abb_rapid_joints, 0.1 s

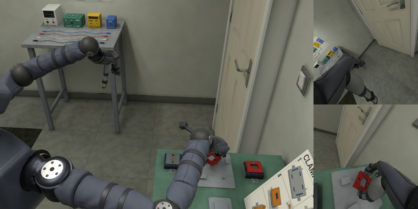R joints 101 92 -98 95 71 -55 36, 507 -585 62, 10 3 -99, 90 -43 8, 52, tips 15 13 125, 23 79 125, 6 80 125, -10 42 56, -22 42 51. L joints 103 -3 -69 65 58 -98 61, 604 -89 242, 0 0 -100, -100 0 0, 96, tips 15 12 123, 21 -106 124, 4 -106 125, -13 -107 122, -28 -104 102. Torso joints 582. Base. Camera -346 -717 916, 74 32 -59, 40 -92 0
T_ROB_R: MoveAbsJ [101.3,92.3,-98.3,95.4,70.6,-55.4,35.6], vmax, fine, tool0;
T_ROB_R: g_MoveTo 51.5;
T_ROB_R: Set_thumb [15.3,13.1,124.5];
T_ROB_R: Set_index [23.4,79.5,125.2];
T_ROB_R: Set_middle [6.4,79.8,125.4];
T_ROB_R: Set_ring [-9.8,42.1,56.2];
T_ROB_R: Set_little [-22.0,41.6,50.7];
T_ROB_L: MoveAbsJ [102.8,-3.2,-68.8,64.6,58.4,-98.2,60.8], vmax, fine, tool0;
T_ROB_L: g_MoveTo 96.0;
T_ROB_L: Set_thumb [15.1,12.0,123.1];
T_ROB_L: Set_index [21.1,-105.7,124.2];
T_ROB_L: Set_middle [4.0,-106.2,125.3];
T_ROB_L: Set_ring [-12.5,-106.9,121.5];
T_ROB_L: Set_little [-28.1,-104.4,102.2];
Set_torso [582.0];
Set_base [0.0,0.0,0.0];

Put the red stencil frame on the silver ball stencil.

T_ROB_R: MoveAbsJ [100.4,93.3,-97.1,93.8,86.1,-51.7,8.7], vmax, fine, tool0;
T_ROB_R: g_MoveTo 36.9;
T_ROB_R: Set_thumb [15.9,24.7,123.2];
T_ROB_R: Set_index [22.7,73.0,125.4];
T_ROB_R: Set_middle [6.3,74.4,124.5];
T_ROB_R: Set_ring [-9.9,42.0,56.4];
T_ROB_R: Set_little [-21.5,41.2,51.5];
